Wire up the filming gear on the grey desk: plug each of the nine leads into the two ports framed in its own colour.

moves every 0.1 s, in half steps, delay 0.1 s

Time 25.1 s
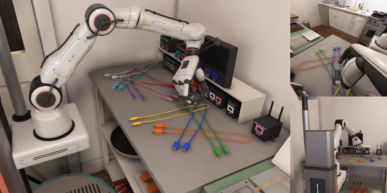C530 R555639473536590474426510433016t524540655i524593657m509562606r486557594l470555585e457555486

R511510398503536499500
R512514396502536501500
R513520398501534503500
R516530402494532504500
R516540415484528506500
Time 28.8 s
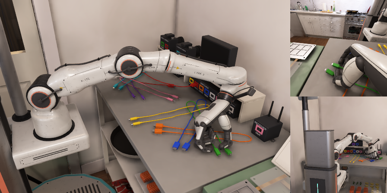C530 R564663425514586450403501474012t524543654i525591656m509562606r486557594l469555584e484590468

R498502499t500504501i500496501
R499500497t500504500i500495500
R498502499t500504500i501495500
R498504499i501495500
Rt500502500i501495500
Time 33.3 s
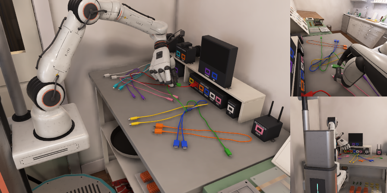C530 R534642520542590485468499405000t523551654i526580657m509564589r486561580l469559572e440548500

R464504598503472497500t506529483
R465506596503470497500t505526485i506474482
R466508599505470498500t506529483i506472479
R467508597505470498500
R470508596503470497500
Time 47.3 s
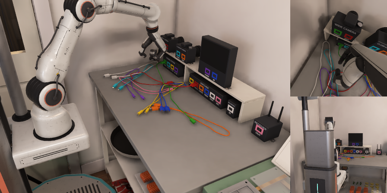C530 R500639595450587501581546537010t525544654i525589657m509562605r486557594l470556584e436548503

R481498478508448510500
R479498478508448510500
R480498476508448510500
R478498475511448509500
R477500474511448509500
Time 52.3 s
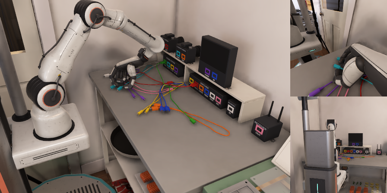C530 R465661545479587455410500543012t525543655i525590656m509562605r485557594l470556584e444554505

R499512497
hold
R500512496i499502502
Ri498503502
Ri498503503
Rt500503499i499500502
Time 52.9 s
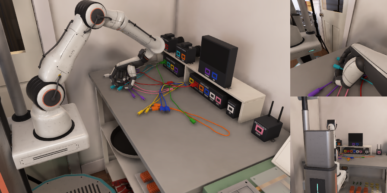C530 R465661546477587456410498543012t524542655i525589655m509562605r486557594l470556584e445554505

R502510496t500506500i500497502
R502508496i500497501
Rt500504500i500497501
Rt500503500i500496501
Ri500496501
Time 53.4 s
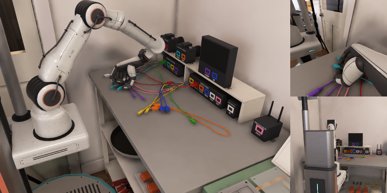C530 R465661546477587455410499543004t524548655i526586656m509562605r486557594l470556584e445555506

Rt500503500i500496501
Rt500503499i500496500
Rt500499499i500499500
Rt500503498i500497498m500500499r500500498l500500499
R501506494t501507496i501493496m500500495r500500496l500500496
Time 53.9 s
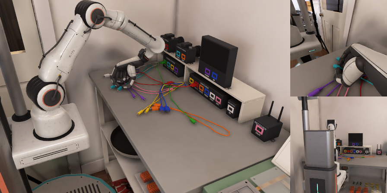C530 R465661546478587455410499543001t524550655i526582656m509562605r486557594l470556584e445554506

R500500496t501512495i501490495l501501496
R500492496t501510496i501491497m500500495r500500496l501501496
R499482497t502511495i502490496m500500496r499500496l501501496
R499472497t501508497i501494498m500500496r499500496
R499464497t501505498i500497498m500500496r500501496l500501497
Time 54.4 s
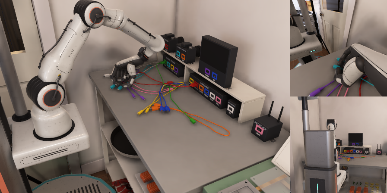C530 R465658545479587455410500543000t524551654i526580656m509562598r486557588l470557578e444554505

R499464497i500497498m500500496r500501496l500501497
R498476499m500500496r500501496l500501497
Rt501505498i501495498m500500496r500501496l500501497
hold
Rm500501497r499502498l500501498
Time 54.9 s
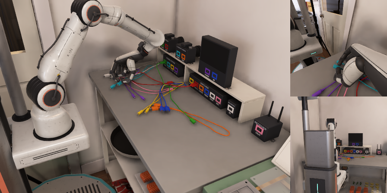C530 R465653546479587455410500543000t524551654i526581656m509562592r486558582l469558574e442551503

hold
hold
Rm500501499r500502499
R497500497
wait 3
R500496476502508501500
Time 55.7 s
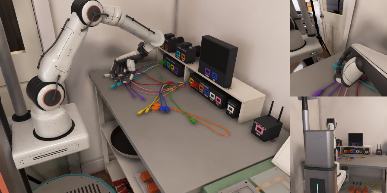C530 R465653545479586454410500543000t524551655i526581656m509564589r486561580l469559572e442551503

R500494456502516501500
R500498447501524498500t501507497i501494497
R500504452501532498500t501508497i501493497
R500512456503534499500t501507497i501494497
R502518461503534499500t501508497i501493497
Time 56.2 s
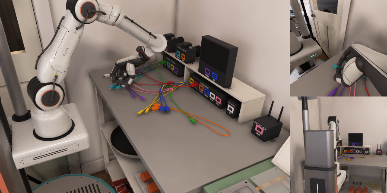C530 R465653535470587460420500561000t524551655i526581656m509564589r486561580l469559572e440546495

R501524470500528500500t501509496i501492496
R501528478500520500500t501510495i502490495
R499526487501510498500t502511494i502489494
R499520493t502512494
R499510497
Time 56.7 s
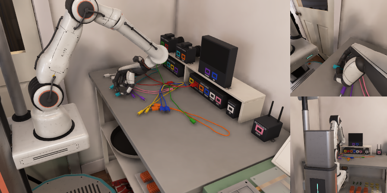C530 R465660530463587467434500575000t524551655i526581657m509564589r486561580l469559572e441545489

Rt501511495i502490495
Rt501512494i502489494
Rt501512495
Rt501509496i502491496
Rt500503499i501497499
Rt500499500i500501500
Rt500498500
Ri499503500
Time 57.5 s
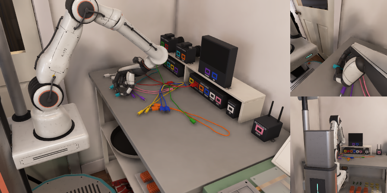C530 R465661530464587467433500575000t525551654i526581656m509564589r486561580l469559572e441545489

Rt499497500i499503500
Rt499495500i499506500m500499503r500499502l500499502
Rt499496500m500499508r500500505
Rt500498500m500499508r500498505l501497507
Rm499500509r500495506l501499504
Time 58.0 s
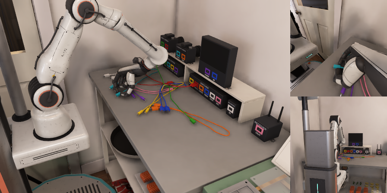C530 R465661530464587467433500574008t524546654i525587656m509563592r486560582l468558574e441545489

R498496499m499500508r500496506l501498508
R500488500m500500503r500498505
R504478502m500500503l501499506
R512472508499496502500m500500503r500500503
R519472515499492502500
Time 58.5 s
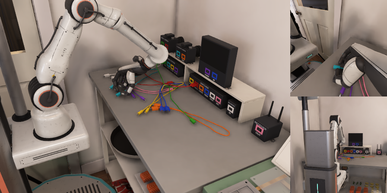C530 R465659530464587467433500574008t525545654i525588656m509562601r486556590l469556583e440544488

R526482520499492502500r500501502
R527492519497494501500m500500502r500501502
R517500512
Rm500500501
hold
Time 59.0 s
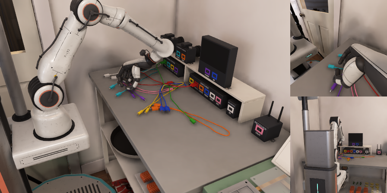C530 R471655535465586464429500571008t525545654i525588656m509562605r486557594l470556585e444548492

hold
R485506489500486500500
R472514481500474500500
R472516481500476500500
R478514486500482500500
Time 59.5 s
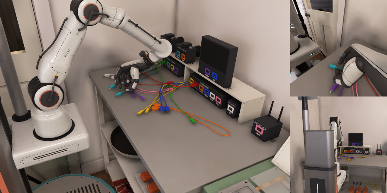C530 R469657532468586461423500564008t525545654i525588656m509562605r486557594l470556585e444548493

R487514490
R492516494
R497514497
R499512497
R499506497
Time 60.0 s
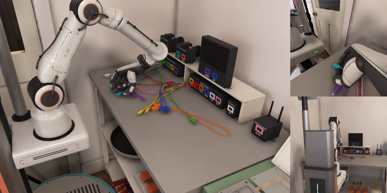C530 R465661530472586458418500557008t525545654i525588656m509562605r486557594l470556585e443548495

hold
hold
R499502497t499505500i500496500
hold
Ri500496500
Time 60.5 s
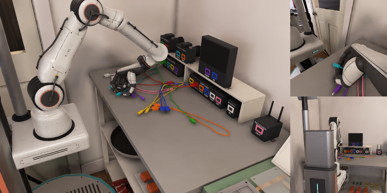C530 R465662530471586459418500557005t525547654i525587656m509562605r486557594l470556585e444548495

Rt499503500i500496500
R498494499i500496500
R498486499i500496500
R498478499t500500499i500498499m500500499r500500499l500500499
R499472497t501504497i501494496m500500496r500501496l500500497
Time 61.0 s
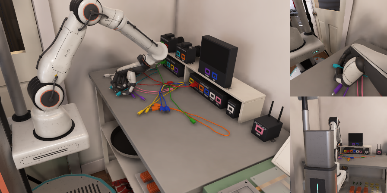C530 R466661530472586459418500557001t524550655i525583657m509562605r486557594l470556585e443548495

R499466497t502509495i502491494m500499495r500500496l501500496
R499464497t502510495i502491495m500500495r500500496l501501496
R497476497t502510496i502490496m500500495r500500496l501501496
Rm500500496r500500496l501501496
R498500499m500500496r500501496
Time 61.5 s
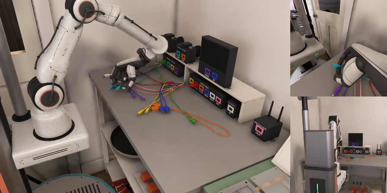C530 R465653530472587459418501557000t525551653i526581656m509562598r486557588l470557579e440545492

Rm500500496r500501496l500501497
Rt502510496m500500496r499501496l500501497
R499498497m500500496r499501496l500501497
R500488504497508497500t503518492i503484491m500501497r499502498l500501498
R500472515492524494500t504527485i505475483m500502498r500502498
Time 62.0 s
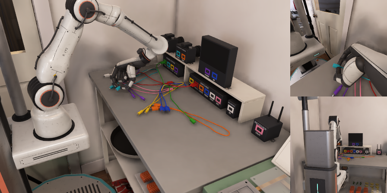C530 R465653530471586458418501558000t525551653i526581656m509562592r486558582l470558574e440546493

R501466527487536490500t504528485i505474483m500502498l500501499
R503472532483544488500t505529484i505472482r500502498
R505476537483548488500
R506480540483550488500l500500499
R507484543484550486500
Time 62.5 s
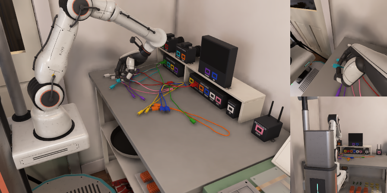C530 R466646539463583458446518582000t524553653i526581657m509564590r486561580l469559573e436542490

R508486545484550486500
R508486545486550487500
R511488544486550487500
R511488544486550487500
R511490544486550487500
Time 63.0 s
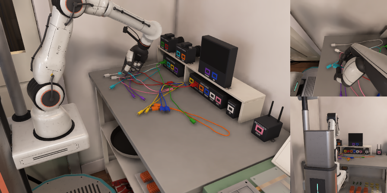C530 R468643552453580463491537592000t524553653i526581657m509564590r486561579l468559572e430540488

R513492543487550485500
R514494542487550485500
R514494542489552486500
R515494540489552486500
R517494536490552484500
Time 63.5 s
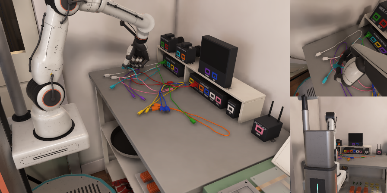C530 R472642565447582476538548579000t524553653i526581657m509564590r486561579l468559572e425538487

R518496537491552485500
R519496535491552485500
R520498533493550486500
R521500531494550484500
R523502528494552484500
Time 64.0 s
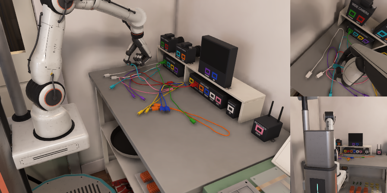C530 R478641576450586494575547546000t524553653i526581657m509564590r486561579l468559572e421537488

R526502525496552485500
R527502523496552485500
R527504523497552483500
R528506521499552482500
R529506518499550482500
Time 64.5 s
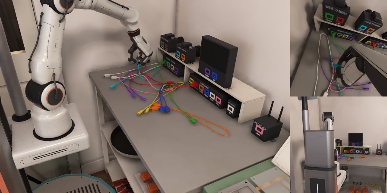C530 R486643585464593512593536501000t523553653i526581657m509564590r486561579l468559572e420538491

R530508516499550482500
R532508517501552483500
R532510517502550481500t507528484i506472480m500500499
R533512515503548479500
R534514513503550479500
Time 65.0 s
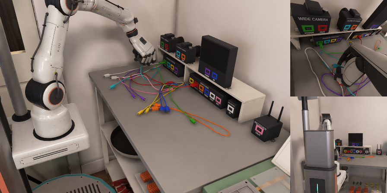C530 R496646590489596525588521458000t524553653i526581657m509564589r486561579l468559572e421541499

R536514512505550478500
R541514512506550476500
R540516514508548477500
R544518515509548475500
R548518515508540477500
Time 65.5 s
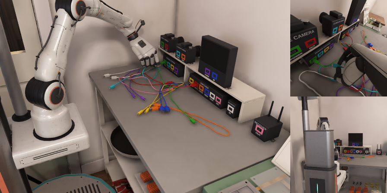C530 R509650595522593528562509422000t524553653i526581657m509564589r486561579l468559572e425549512

R553518518505528485500
R554516516504516491500
R543510513502506495500
R527504508502502496500
hold
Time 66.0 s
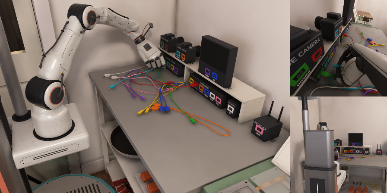C530 R523654599537589526547506412000t524553653i526581657m509564589r486561579l468559572e432561524

hold
R497496497501500498500t507528485i506472480
hold
hold
hold
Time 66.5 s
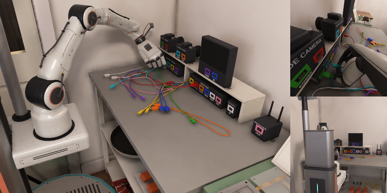C530 R523654600538589526547506412000t524553654i526581657m509564589r486561579l468559572e432562524

hold
hold
hold
hold
hold
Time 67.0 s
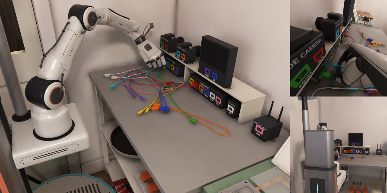C530 R523654599538589526547506412000t525552654i526581657m509564589r486561579l468559572e432562524

hold
hold
hold
hold
R506496505498500504500
R512494512498500505500
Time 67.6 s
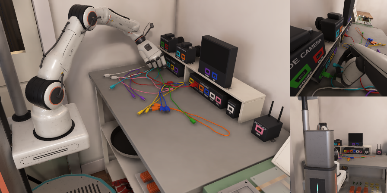C530 R523654599538589526547506412000t526552654i526581657m509564589r486561579l468559572e432562524

R513496510498500504500
R510498507
R509498504
R508496501
R508496497
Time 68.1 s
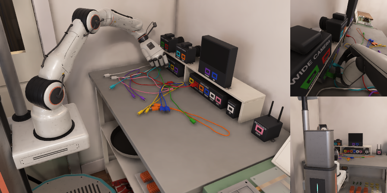C530 R526654602535590524547506412000t527552654i526581656m509564589r486561579l468559572e435566527

R509496495
R508498497
hold
hold
hold
